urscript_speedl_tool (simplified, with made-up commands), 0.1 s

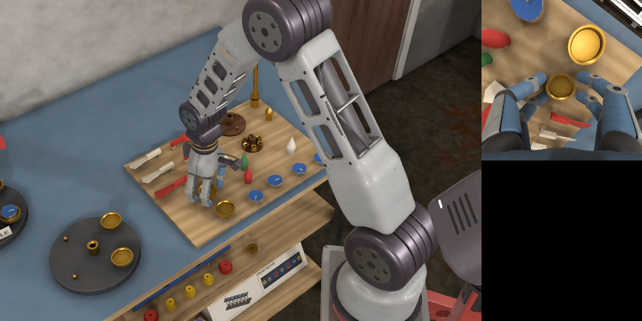R -77 1070 913, 0 100 -1, -37 -1 -93, 46, tips 19 -31 146, 18 31 147, -18 31 146, -18 -31 147. Camera 1906, 0 73 69, 100 0 0

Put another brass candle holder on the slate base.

speedl(in_tool([0.000, 0.000, 0.000, 0.00, 0.00, 0.00]), a=5)
rq_move(164)
set_thumb([0.000, 0.016, 0.000])
set_index([0.000, -0.018, 0.000])
set_middle([0.000, -0.016, 0.000])
set_ring([0.000, 0.020, 0.000])
